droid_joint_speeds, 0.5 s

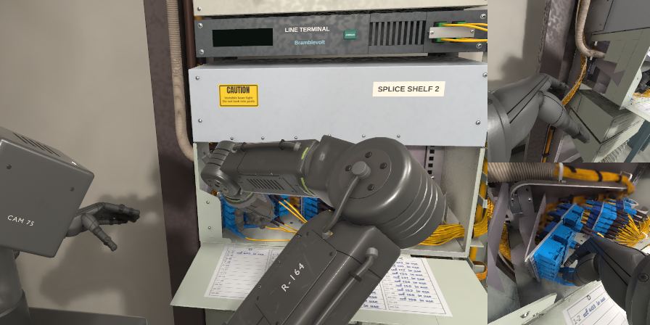R joints -18 139 41 121 96 -65 125, 487 -188 26, 30 36 -88, 64 -76 -10, 1, tips 7 30 104, 13 50 105, 5 38 53, -9 36 47, -18 35 43. L joints 42 40 -19 131 66 -59 69, 466 63 10, 5 -89 -46, -95 10 -28, 81, tips 13 10 103, 18 -89 104, 3 -89 105, -11 -90 102, -24 -88 86. Torso joints 493. Camera -257 -323 397, 94 17 -30, 17 -99 -3

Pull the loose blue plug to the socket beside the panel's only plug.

[0.05, -0.05, 0.00, -0.01, 0.04, -0.04, -0.09, 0.94, 0.000, -0.004, 0.000, -0.002, 0.000, 0.000, 0.000, 0.000, 0.000, 0.000, 0.000, 0.000, 0.000, 0.000, 0.000, 0.00, 0.00, 0.00, 0.00, 0.00, 0.00, 0.00, 0.00, 0.000, 0.000, 0.000, 0.000, 0.000, 0.000, 0.000, 0.000, 0.000, 0.000, 0.000, 0.000, 0.000, 0.000, 0.000, 0.000]
